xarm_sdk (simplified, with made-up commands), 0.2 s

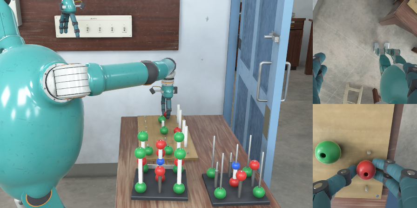R 595 -21 21, -1 0 -100, 48 88 -1, 23, tips 0 -20 145, 12 20 147, -12 20 146. L 295 326 389, 0 0 -100, 0 -100 0, 126, tips 0 75 145, 12 -74 147, -12 -74 147. Base. Camera -439 -1275 657, 58 74 -34, 79 -61 1
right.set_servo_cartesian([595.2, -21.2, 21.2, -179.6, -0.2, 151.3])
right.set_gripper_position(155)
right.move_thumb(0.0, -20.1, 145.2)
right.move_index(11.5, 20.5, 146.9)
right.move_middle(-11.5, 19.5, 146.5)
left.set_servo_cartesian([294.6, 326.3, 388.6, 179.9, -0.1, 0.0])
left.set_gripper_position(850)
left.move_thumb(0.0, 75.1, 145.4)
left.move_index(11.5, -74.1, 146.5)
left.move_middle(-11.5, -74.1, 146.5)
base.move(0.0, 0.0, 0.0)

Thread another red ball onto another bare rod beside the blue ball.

right.set_servo_cartesian([594.0, -25.5, 55.1, -179.7, -0.2, 151.6])
right.set_gripper_position(58)
right.move_thumb(0.0, -11.8, 142.4)
right.move_index(11.5, 12.9, 144.8)
right.move_middle(-11.5, 14.2, 145.1)
left.set_servo_cartesian([294.4, 326.3, 388.9, 179.9, -0.1, 0.0])
base.move(-0.1, -0.1, 0.0)
